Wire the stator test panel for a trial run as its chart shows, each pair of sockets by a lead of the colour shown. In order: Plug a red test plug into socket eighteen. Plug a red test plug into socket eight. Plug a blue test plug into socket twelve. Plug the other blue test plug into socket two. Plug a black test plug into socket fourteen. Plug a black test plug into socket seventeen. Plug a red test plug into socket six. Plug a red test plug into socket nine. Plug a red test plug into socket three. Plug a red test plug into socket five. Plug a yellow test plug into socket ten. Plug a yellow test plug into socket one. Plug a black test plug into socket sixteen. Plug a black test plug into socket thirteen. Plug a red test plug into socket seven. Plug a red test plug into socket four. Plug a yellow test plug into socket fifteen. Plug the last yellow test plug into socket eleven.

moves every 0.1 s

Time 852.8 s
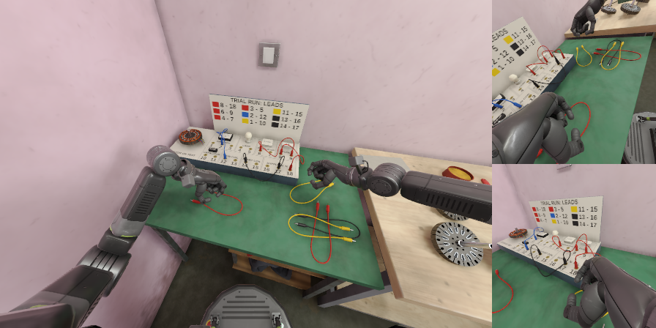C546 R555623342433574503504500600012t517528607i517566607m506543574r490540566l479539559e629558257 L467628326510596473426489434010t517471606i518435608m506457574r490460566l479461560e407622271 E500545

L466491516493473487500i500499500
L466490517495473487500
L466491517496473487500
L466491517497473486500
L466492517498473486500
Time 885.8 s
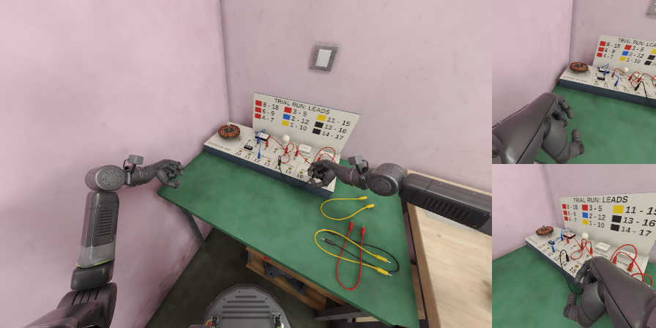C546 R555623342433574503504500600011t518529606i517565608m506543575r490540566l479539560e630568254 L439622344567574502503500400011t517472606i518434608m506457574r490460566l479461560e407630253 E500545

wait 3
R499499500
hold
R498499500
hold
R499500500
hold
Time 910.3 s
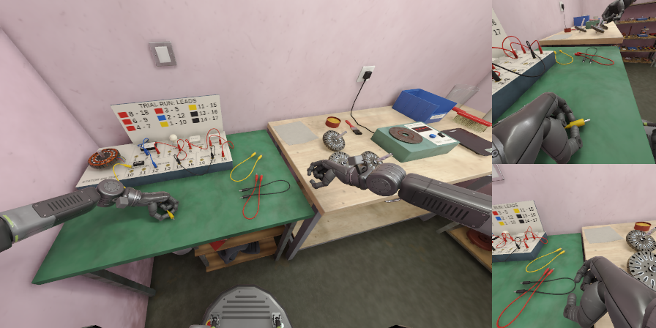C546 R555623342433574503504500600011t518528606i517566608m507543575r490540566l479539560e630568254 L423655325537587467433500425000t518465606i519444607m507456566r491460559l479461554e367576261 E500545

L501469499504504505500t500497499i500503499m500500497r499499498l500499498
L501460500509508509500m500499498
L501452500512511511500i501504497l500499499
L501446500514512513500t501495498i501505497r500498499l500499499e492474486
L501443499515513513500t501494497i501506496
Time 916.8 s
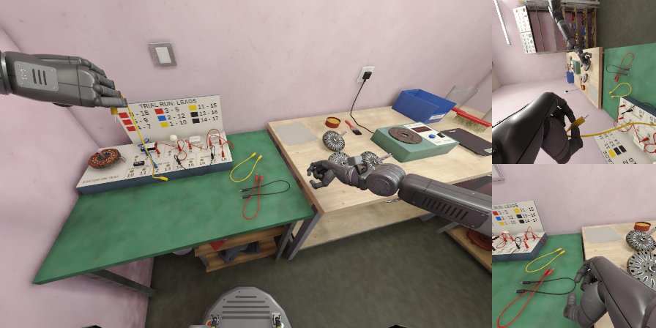C546 R555623342433574503504500600011t518528606i517566608m507543575r490540566l479539560e630568255 L426545333508559581400501509001t518466606i519444608m507455563r490457557l478458551e360553246 E500545

hold
hold
hold
hold
hold
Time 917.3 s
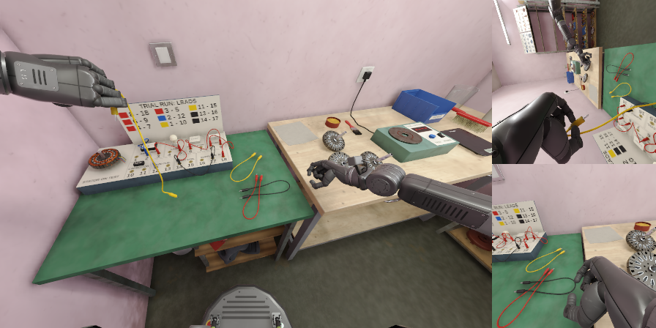C546 R555623342433574503504500600011t518528606i517566608m507543575r490540566l479539560e630568255 L426545333508559581400501509001t518466606i519444608m507455563r490457557l478458551e360553246 E500545

hold
hold
hold
hold
hold
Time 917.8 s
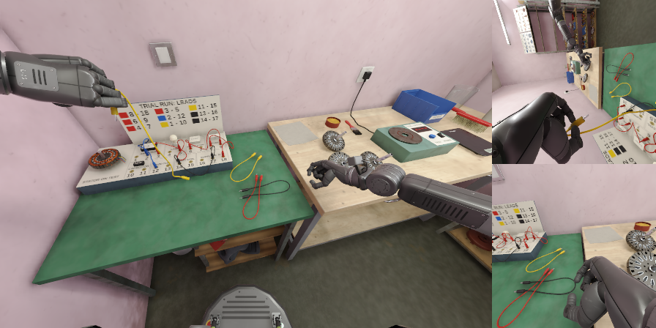C546 R555623342433574503504500600011t518528606i517566608m507543575r490540566l479539560e630568255 L426545333508559581400501509001t519466606i519444608m507455563r490457557l478458551e360553246 E500545

hold
hold
hold
hold
hold
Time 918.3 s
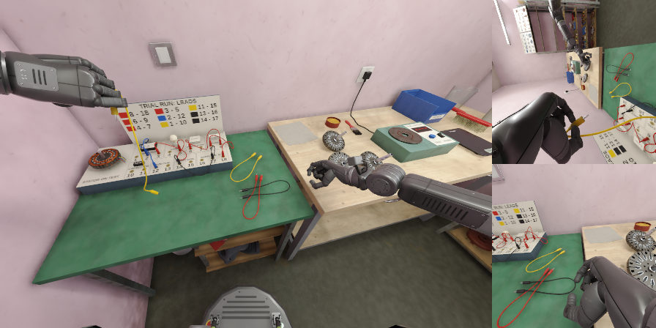C546 R555623342433574503504500600011t518528606i517566608m507543575r490540566l479539560e630568255 L426545333508559581400501509001t519466606i519444608m507455563r490457557l478458551e360553246 E500545

hold
hold
hold
hold
hold
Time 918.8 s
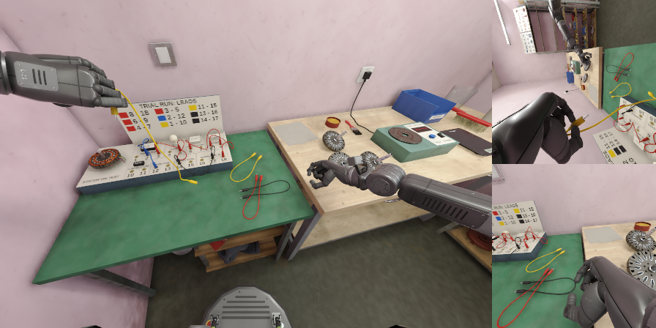C546 R555623342433574503504500600011t518528606i517566608m507543575r490540566l479539560e630568255 L426545333508559581400501509001t519466606i519444608m507455563r490457557l478458551e360553246 E500545

hold
hold
hold
hold
hold
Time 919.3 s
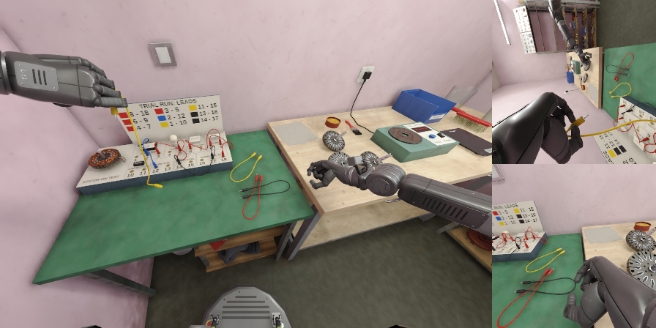C546 R555623342433574503504500600011t518528606i517566608m507543575r490540566l479539560e630568255 L426545333508559581400501509001t519466606i519444608m507455563r490457557l478458551e360553246 E500545

hold
hold
hold
Le501504505
Le500507507
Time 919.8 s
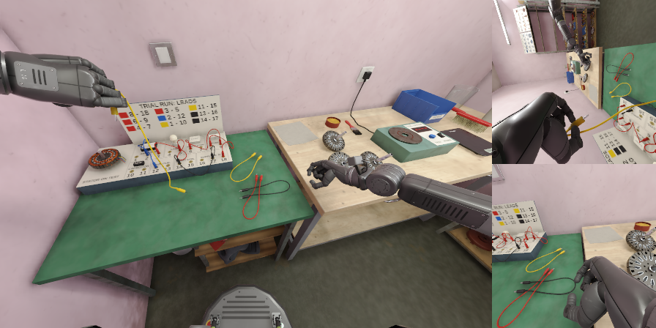C546 R555623342433574503504500600011t518528606i517566608m507543575r490540566l479539560e630568255 L426545333508559581400501509001t519466606i519444608m507455563r490457557l478458551e360553246 E500545

Re500502499 Le501510509
Le500510509
Le502508508
Re500501499 Le502510509
Le504514512
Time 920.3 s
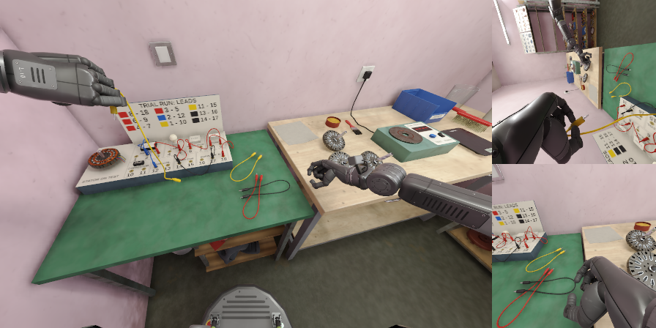C546 R555623342433574503504500600011t518528606i517566608m507543575r490540566l479539560e630568254 L427545333508559581400500509001t519466606i519444608m507455563r490457557l478458551e361557249 E500545

Le504516513
Le504516513
Re500497501 L500499500500500501500e506517517
Le508520520
Le510522522
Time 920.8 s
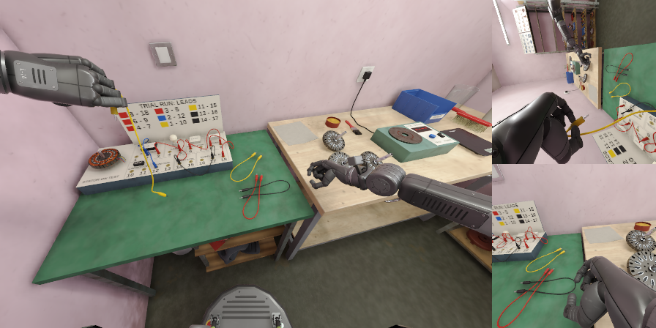C546 R555623342433574503504500600011t518528606i517566608m507543575r490540566l479539560e630568254 L426545333507559581400500509001t519466606i519444608m507455563r490457557l478458551e363566257 E500545

Le513526525
Le513521523
hold
hold
hold
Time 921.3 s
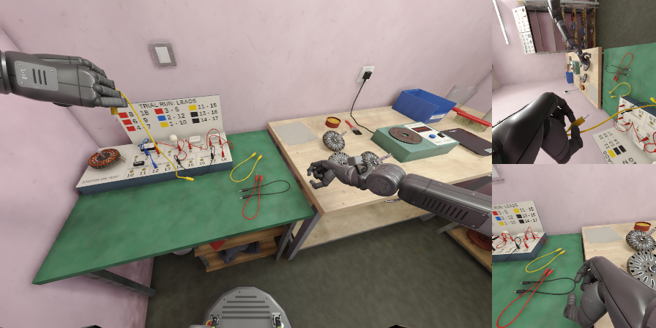C546 R555623342433574503504500600011t518528606i517566608m507543575r490540566l479539560e630568254 L426545333507559580400500509001t519466606i519444608m507455563r490457557l478458551e368574264 E500545

L492500498501495499500
L482502497502489499500
L468506496502486499500
L460510496503487500500e491509466
L453516497503487501500t500496498i501505497e499526475
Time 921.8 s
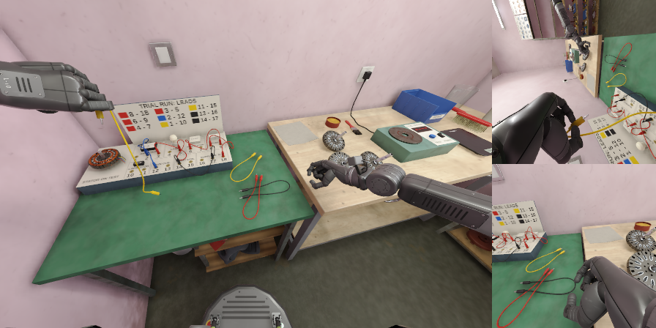C546 R555623342433574503504500600011t518528606i517566608m507543575r490540566l479539560e630568254 L415547333495557582400501493001t519466606i519444608m507455563r490457557l478458551e363575253 E500545

L451523497502487501500t500495498i501506496e507540484
L453533498502486501500t500494498i501507496r500499499
L459541499502486501500t500493497i501508495
L469549501502486501500t500492496i502508495m500500499
L479553504502486501500t500491495i502509494
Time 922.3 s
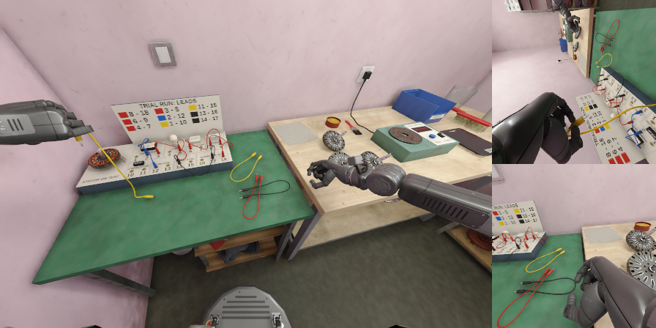C546 R555623342433574503504500600011t518528606i517566608m507543575r490540566l479539560e630568254 L393564332476553582404501471001t518465606i519444608m507455563r490457556l478458551e371598245 E500545

L487557509501486501500l500500499
L490556514501486501500
L491554521502486501500
L490552526502486502500e528530494
L489549531502486502500e528526502
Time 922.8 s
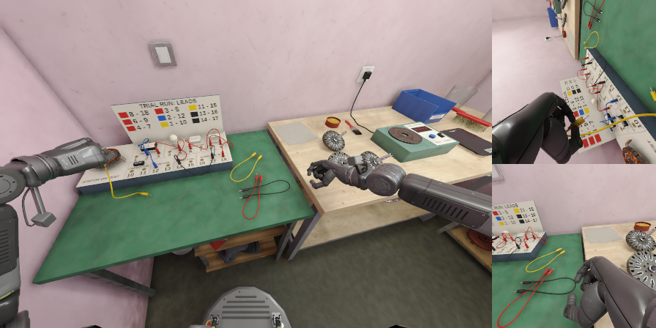C546 R555623342433574503504500600011t518528606i517566608m507543575r490540566l479539560e630568255 L386591340456550575414501449000t518465606i519444608m507455562r490457556l478458550e384617238 E500545

L488547535502486502500e527522508
L486544538502487502500e526518514
L485541540502487502500e526516520
L482539541502487501500e526514526
L480536541502487501500
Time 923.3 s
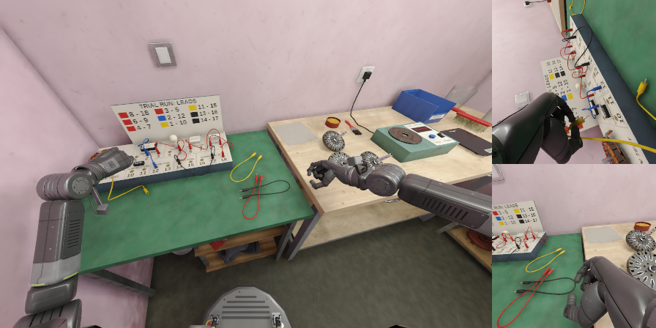C546 R555623342433574503504500600011t518528606i517566608m507543575r490540566l479539560e630568254 L378613357439546564428500431000t518465606i519444608m507455562r490457556l478458550e397626245 E500545

L478532539502487502500
L477528535502486502500
L480525527502486502500
L484521519502487502500
L491516510501492501500
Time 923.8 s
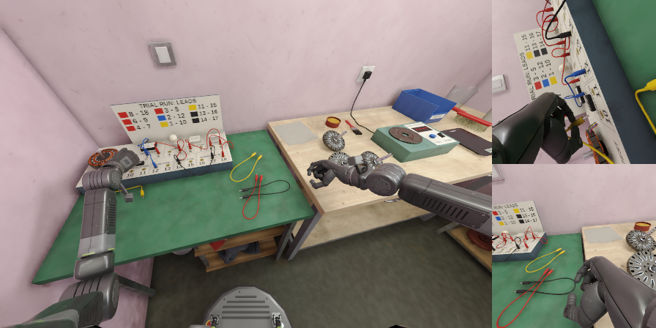C546 R555623342433574503504500600011t518528606i517566608m507543575r490540566l479539560e630568254 L367627372424543549446500416000t518465606i519444608m507455562r490457556l478458550e408628258 E500545

L496511504
L499507501t501493497i502508495
L499503500t500496499i501506497
Lt500497499i501505497
Lm500500501l501500501
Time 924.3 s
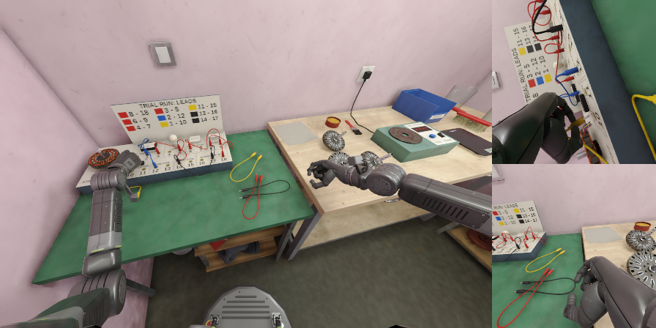C546 R555623342433574503504500600011t518528606i517566608m507543575r490540566l479539560e630568254 L366631373423542547448500415001t518465606i519444608m507455562r490457556l478458550e410629259 E500545

Lr500500501
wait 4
L499499499
hold
hold
hold
L500500499502500505500
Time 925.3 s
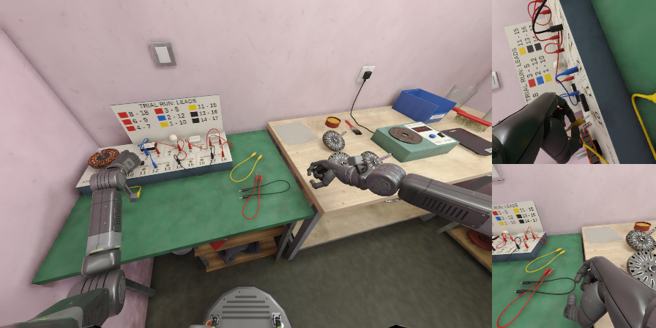C546 R555623342433574503504500600011t518528606i517566608m507543575r490540566l479539560e630568254 L366631373423542547448500415001t518466606i519444608m507455563r490457557l478458551e410629259 E500545

L501501499504500509500
L502502500506500511500
L501501500506500511500
L501503500506500511500
L500502499506500512500
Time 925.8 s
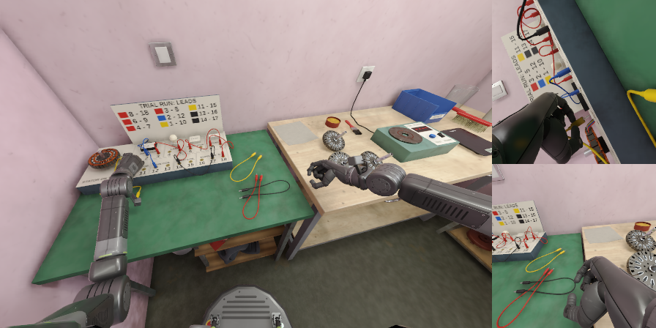C546 R555623342433574503504500600011t518528606i517566608m507543575r490540566l479539560e630568254 L366631373417525550448499415001t518466606i519444608m507455563r490457557l478458551e413631256 E500545

L500502499506500512500
L501503499505500511500
L501505500503500507500
L500507500
L499505500
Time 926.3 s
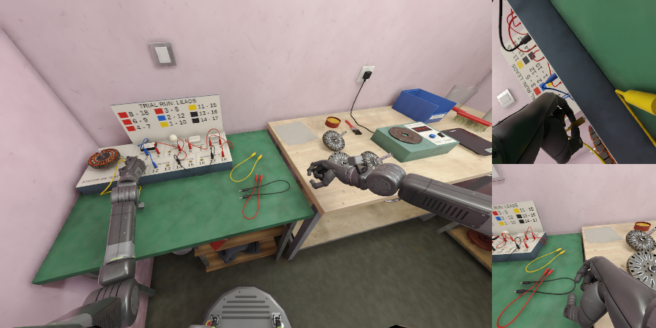C546 R555623342433574503504500600011t518528606i517566608m507543575r490540566l479539560e630568254 L366633373415509551448497414001t518466606i519444608m507455563r490457557l478458551e418633255 E500545

L499503500500500499500
L499501500496500493500
L499501499493500488500t501496499e490495504
L498500500491500485500
L499500500491500485500
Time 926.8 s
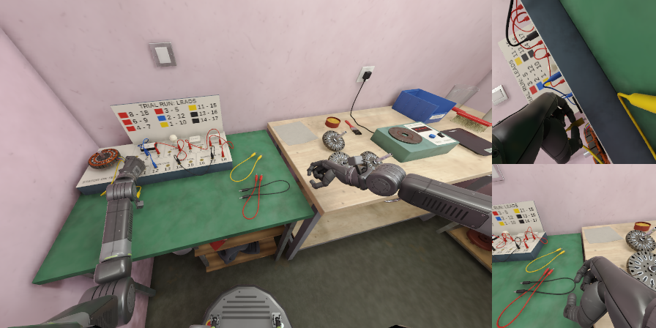C546 R555623342433574503504500600011t518528606i517566608m507543575r490540566l479539560e630568254 L366634373417523550448497415001t518466607i519444608m507455563r490457557l478458551e415632256 E500545

L499500500494500489500
L500500500497500495500
Lt501495498
Lt501494497i501506496r500500499
Lt502493497i501507496
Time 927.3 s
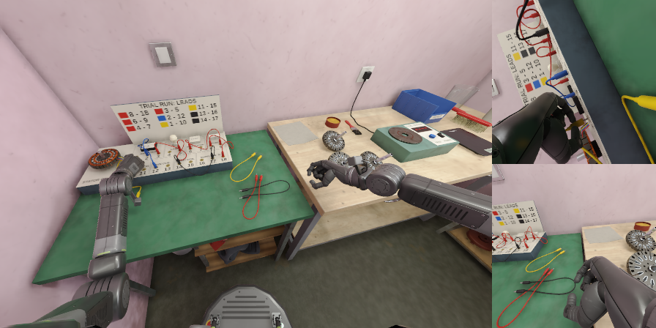C546 R555623342433574503504500600011t518528606i517566608m507543575r490540566l479539560e630568254 L366635373419534548448497415001t518466607i519444608m507455563r490457557l478458551e412630258 E500545

Lt502492496i501508495m500500499
Lt502493497i501507496
L500501499t502487493i502512492m500500501r500501501
L500503499t503479487i504519486l500500501
L500506499t504475483i505522482
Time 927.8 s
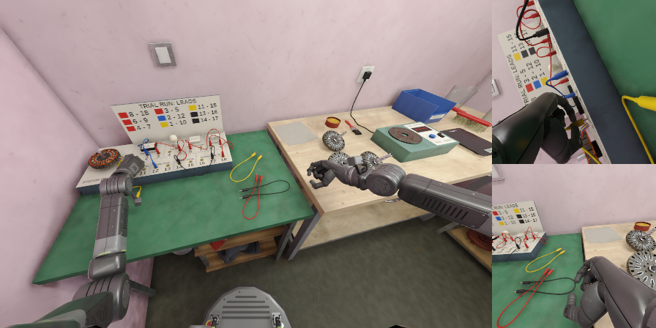C546 R555623342433574503504500600011t518528606i517566608m507543575r490540566l479539560e630568254 L367635373419534548448497415001t518465606i521444608m507455564r490458557l478458552e412630257 E500545

L498509498m500500499r500499499l500500499
L498513498t505475483i505523482l500500499
L498514498
L499518497499500499500t505476484i506523481
L498521497
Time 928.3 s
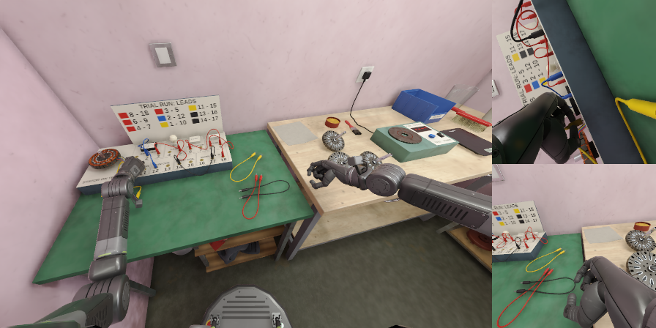C546 R555623342433574503504500600011t518528606i517566608m507543575r490540566l479539560e629568255 L366638373419533549448498415000t516464606i518444609m507455563r490457556l478458551e412631257 E500545

L497520497
L497523497
L497524497
hold
hold
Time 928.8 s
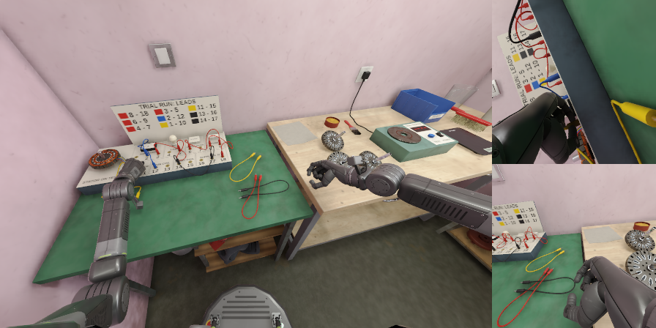C546 R554623342433574503504500600011t518528606i517566608m507543575r490540566l479539560e629568256 L365639374419532549448500415000t514463605i518443609m507455563r490457556l478458551e411631257 E500545

hold
L499508500
L500497502t506482489i505519487
L500495502t502493497i502507496
L500495501t499500500i500499500
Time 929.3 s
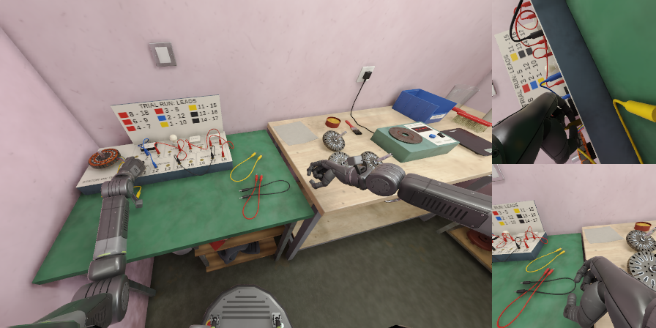C546 R555623342433575503504500600011t518528606i517566608m507543575r490540566l479539560e630568254 L366638373420535548448498415000t515464606i519443609m507455563r490457556l478458551e412631256 E500545

Lt499501499
Lt498502500i499498500
Lt499503500i500498499
Lt499505500i499494499m500500502r500501501l500501501
Lt502505501m500501506r500500503l500500503
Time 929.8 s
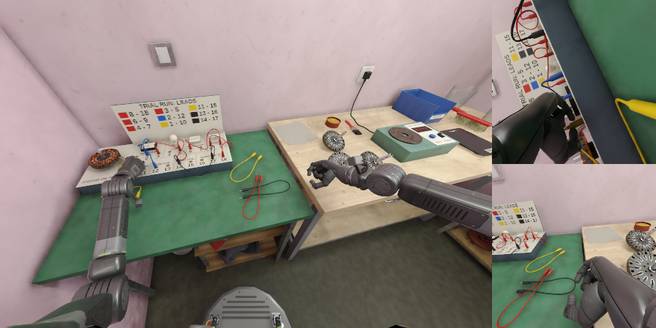C546 R555623342433574503504500600011t518528606i517566608m507543575r490540566l479539560e630568254 L366637373419534548448497415007t514469605i518438608m507455564r490457557l478459552e412631257 E500545

Lt503503501i500497500r500501504l501501503
Lt503500501m500500506r500501503l501502506
L500499499t502501500i500498500m499500506r500503504
L504497497r500502504l500500503
L508494495500499500500t500502500i499498500r500502503l500500502
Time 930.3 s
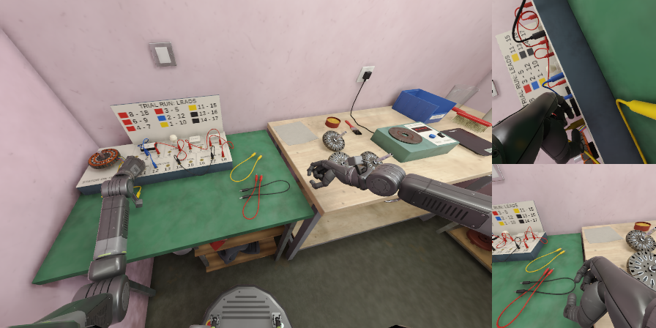C546 R555623342433574503504500600011t518528606i517566608m507543575r490540566l479539560e630568254 L367637372419535548448497415011t517471606i518434608m506456573r490460563l478461558e412631256 E500545

L511491494499494498500t500504500i499497499m500500501r500500502
L511490493497488495500t500503500r500500502
L511489494496480492500t499505500i499495500e539502524
L510489494496475491500t500502500i500497500e534497528
L509488494496472490500t499506500i499494500e526492529
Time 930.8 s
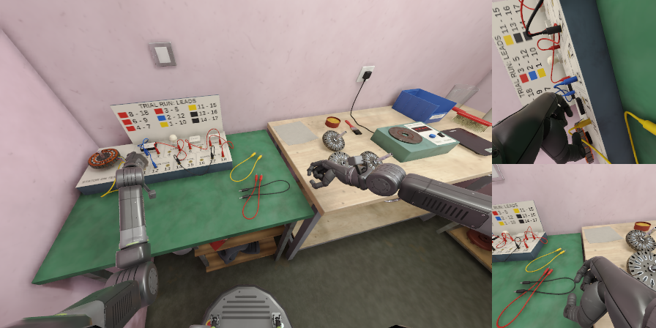C546 R555623342433574503504500600011t518528606i517566608m507543575r490540566l479539560e630568254 L372632369414545522473497404019t517477606i517429607m506456574r490460566l478461559e426632264 E500545

L509488492497472489500t500503500i500498500e518488529
L508488492498472488500t499506501i499494500e510486527
L508489491499472488500t500502500i500498500e503485526
L507491490501472489500t499506502i499494502e498485524
L507493488502472489500t499504502e495485521
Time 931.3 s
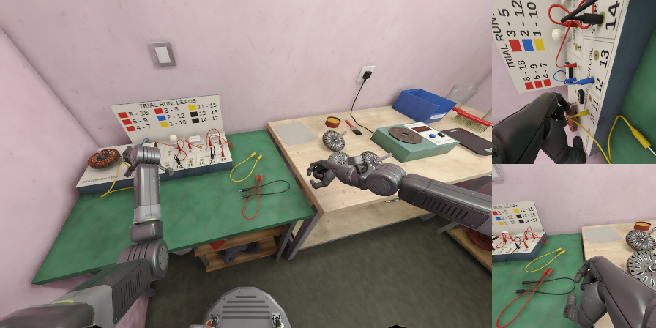C546 R555623342433574503504500600011t518528606i517566608m507543575r490540566l479539560e630568254 L377628363424562482520496402030t516484608i516422609m506456574r490460566l478461559e431625276 E500545

L505497486503472489500e492485518
L503501486503472489500e489486516
L500506486504472489500e488487514
L499509487505472489500e493488513
L498510488507472490500
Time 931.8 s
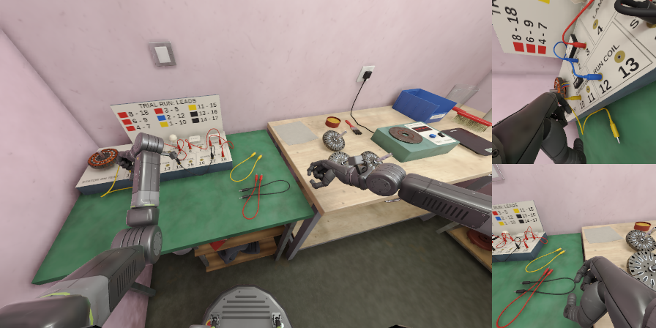C546 R555623342433574503504500600011t518528606i517566608m507543575r490540566l479539560e630568254 L379631355452576457562495422033t515486609i515420609m506456574r490460566l478461559e426619284 E500545

L498511489508472491500
L498513490508472492500
L498513491509473492500t501497498i501503498
L498512492509473493500t501495499i501506499m500500499r500499500l501500500
L498513492510473494500t500498498i500502498m500500501
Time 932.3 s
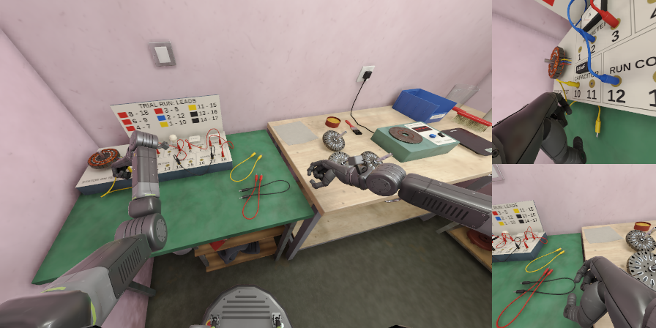C546 R555623342433574503504500600011t518528606i517566608m507543575r490540566l479539560e630568254 L380638351485587454591493458027t516483608i516424608m506456574r490460566l479461559e429614289 E500545

L498513492511473496500t500498499i500501499m500500501
L497514493511473497500t501491497i501508497m500500498r500500499l500500499
L498514494511472497500t500499499i500502500m501500500r500500501l500500501
L498514495511472498500t501497500i501504501m500500501l500500501
L498515495512473500500i500503502m500500501
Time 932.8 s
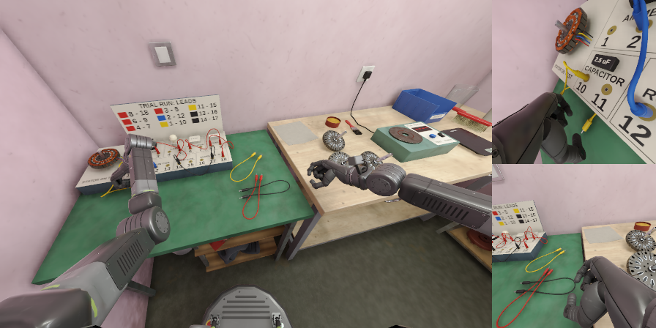C546 R555623342433574503504500600011t518528606i517566608m507543575r490540566l479539560e630568254 L380646349508595470600492502021t517479606i517429607m506456574r490460566l479461560e430612292 E500545

L498515495512473501500t501495501
L499515496510477501500t500497500i500505500
L499514497507482501500t500497500
L499510498504490501500t500498500
L499505499t500497500
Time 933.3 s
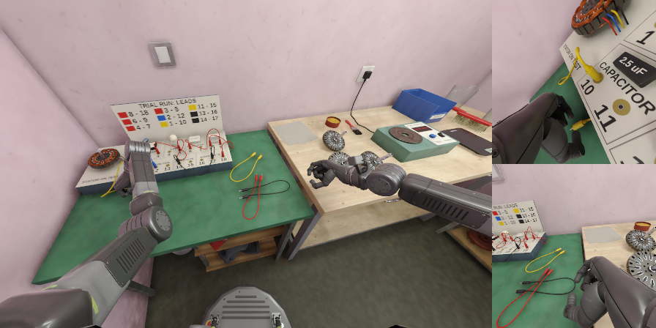C546 R555623342433574503504500600011t518528606i517566608m507543575r490540566l479539560e630568254 L380652348513598486595492531013t517473606i517434608m506456574r490460566l479461560e432612292 E500545

Lt500497499i501505498m500500499r500500498l500500499
L499500499500500500500t501500500i500501500m500500501r499500500
Lt501500500i500499500m500500501
Lr500500501
hold
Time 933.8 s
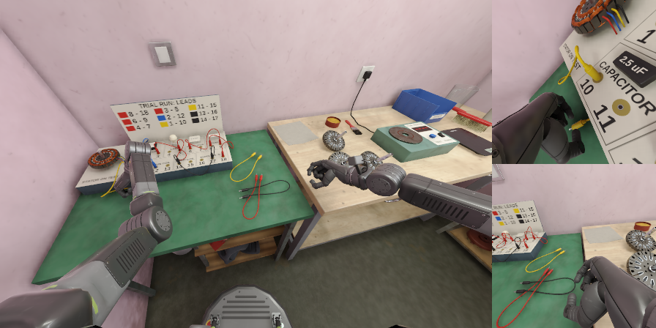C546 R555623342433574503504500600011t518528606i517566608m507543575r490540566l479539560e630568254 L380653348513598486594492532011t518472606i518434607m506457575r490460566l479461559e432612292 E500545

L500501499500503500500
L500503498500508500500l500500501
L501506497500511499500
L500507496500513499500
L500508498501511499500
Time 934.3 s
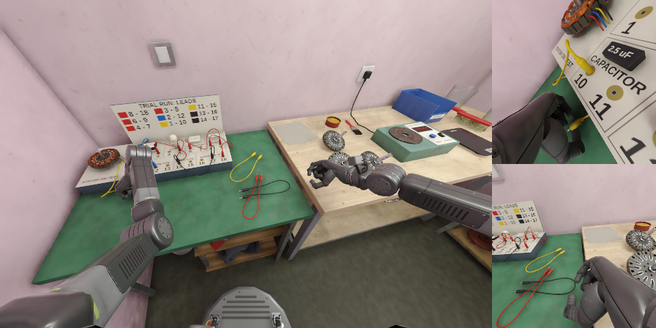C546 R555623342433574503504500600011t518528606i517566608m507543575r490540566l479539560e630568254 L380655348512598484598491517011t518472606i518434607m506457575r490460566l478461560e432615289 E500545

L500508498
L500506499t500495500i501505500
L500504499500500500500
hold
L500502499i500504501
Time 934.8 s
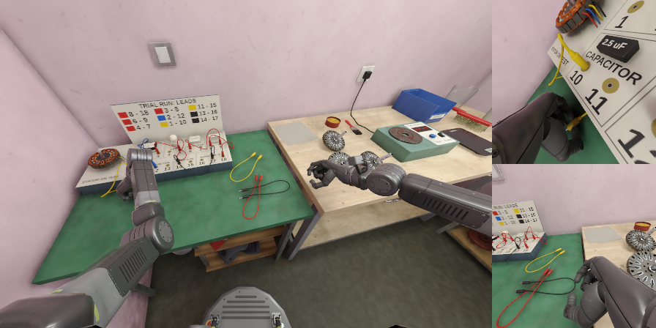C546 R555623342433574503504500600011t518528606i517566608m507543575r490540566l479539560e630568254 L380657348511598484599491514004t518467606i519439607m506457575r490460566l478461560e433617287 E500545

L500503499t500499500i500504501
Lt500498500i500504501
L501504499t499497500i500504500
Lt500501500i500500501
Lt500498498i500503499m500500498r500500498l501500499
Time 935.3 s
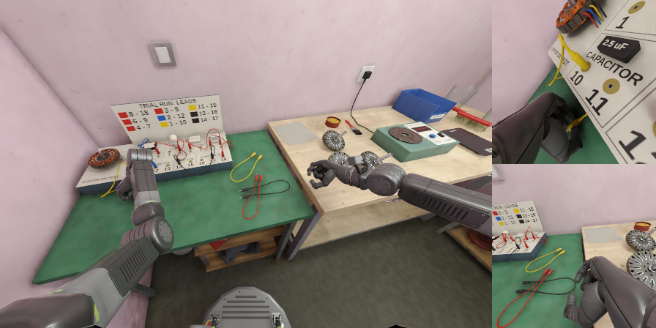C546 R555623342433574503504500600011t518528606i517566608m507543575r490540566l479539560e630568254 L380657348511598485599492514002t518466607i518442607m506457575r490460566l478461560e433617287 E500545

Lt501494496i501506497m500500497r500500497l501500497
Lt501492495i501508496m500500497r500500497
L501502500t501493497m500500497r500500497l501500497
L501498499t501492497m500500497r500500497l501500497
L502493498500499499500m500500497r500500497
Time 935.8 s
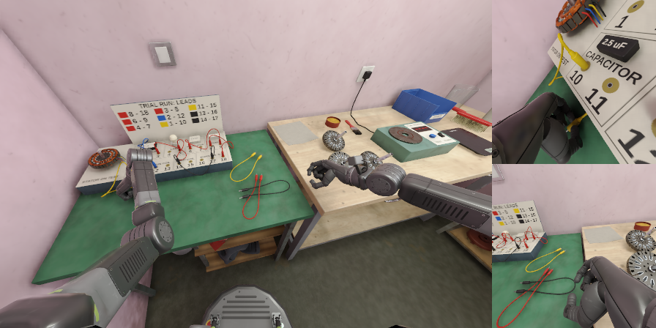C546 R555623342433574503504500600011t518528606i517566608m507543575r490540566l479539560e630568254 L380657347511598484599491514000t518465606i519443607m506456570r490460561l479461555e433617287 E500545

L505489495500493500500t500493497i501507497m500500497r500500497l500500498
L510486491500487500500t500496498i501504498m500500497r500500497l500500498
L516487484500484500500t500497499i501504499m500500497l500500498
L521489479500483500500m500500497r500499498l500499498
L524493475499483500500e515508492
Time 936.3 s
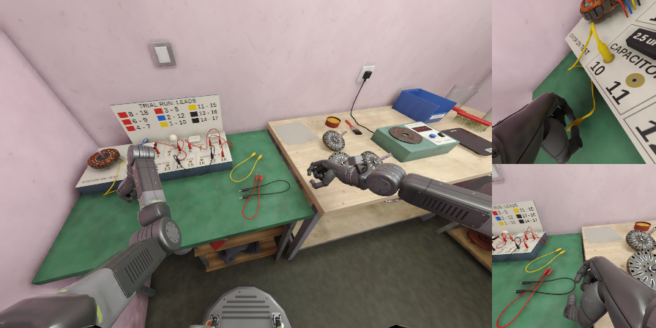C546 R555623342433574503504500600011t518528606i517566608m507543575r490540566l479539560e630568254 L388652341514598488593491536000t518465606i519443608m507456565r491460558l479460552e438618287 E500545

L525495475499483499500t501495498i501505497m500499498l500499499e512509490
L525499475499483499500t501494497i501506496r499499499l500499499e521506492
L525502476500483499500t501493497i501507496m500499499e534501496
L525505476499483500500t501492496r499499499l500499499e539498497
L524508477499483500500i501508495r500499499e535497497
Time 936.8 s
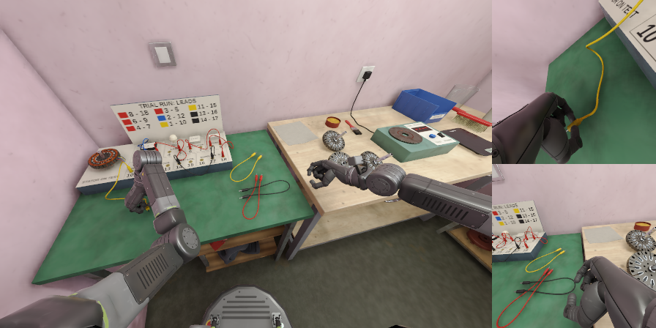C546 R555623342433574503504500600011t518528606i517566608m507543575r490540566l479539560e630568254 L400653329518598492578491561001t518465606i519443608m507455563r490458556l478459551e451620283 E500545

L519510481499483500500r500498499e526496499
L512512487500484500500i502508496e517495501
L505510493500489500500t501495498i501505497m500500499e507497501
L502507497t500497499i500503498e501500499
L500503499t500499500i500501500m500500501
